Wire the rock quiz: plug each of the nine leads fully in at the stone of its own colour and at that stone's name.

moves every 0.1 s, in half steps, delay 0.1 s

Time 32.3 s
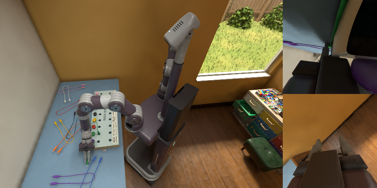C545 R582697545513583554590513458060e563601465 L420757337507570429600500510011e433649379

hold
L504472501503496505500
L513440505506490510500
L535418516515478524500
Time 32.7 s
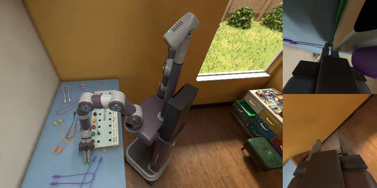C545 R582697545513583554590513458060e563601465 L420753337506572430599502511011e434647379

L561412530521466535500
L578412536524460540500
L583418541526458541500
L581424551527456543500
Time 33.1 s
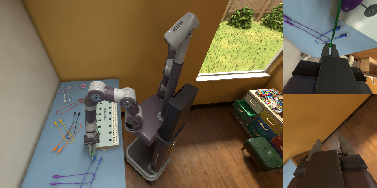C545 R583697545513583554590513458060e563601465 L435734344500583445588526539011e458620379

Re500502500 L572430565527454545500e628416516
L548448588527456543500e605438523
Re500500502 L521466607528458541500e580458526
L504478611526462539500e560478525
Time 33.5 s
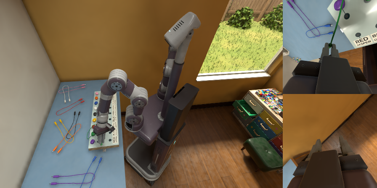C545 R583697545513583554590513458060e563601465 L445722362486590459560540569011e481607383

L499484608525464536500e543488520
Re500502500 L496486603523468534500e529490519
L496488602521470533500e520496519
L495492597522470531500e510502519
